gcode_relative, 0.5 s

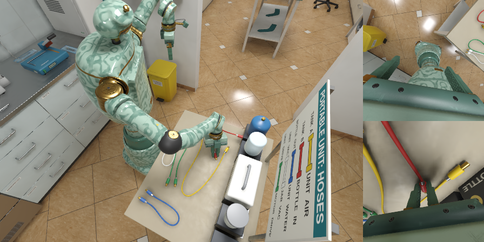R 523 -333 15, 5 -41 -91, 99 13 0, 15. L 290 139 336, 0 0 -100, 0 -100 0, 110. Base. Camera 380 -741 898, -4 58 -81, 100 1 -4

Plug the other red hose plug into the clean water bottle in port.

T1 G91 G1 X0.9 Y1.7 Z17.9 A0.0 B0.0 C0.0 S0.0
